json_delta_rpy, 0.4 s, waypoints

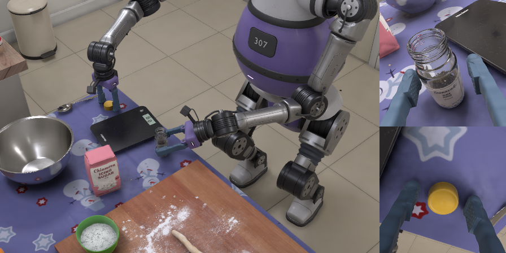R 606 -315 18, 0 0 -100, 6 -100 0, 58. L 639 -11 41, 67 -66 -34, -71 -71 0, 60. Camera 1427 929 1184, -52 -54 -66, -70 71 -3

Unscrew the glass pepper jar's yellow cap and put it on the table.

{"right": {"position": {"x": 0.3, "y": 0.1, "z": 43.4}, "rotation": {"roll": 0.0, "pitch": -0.1, "yaw": -4.4}}, "left": {"position": {"x": -27.6, "y": 27.5, "z": 25.6}, "rotation": {"roll": 1.9, "pitch": 2.2, "yaw": 0.1}}}
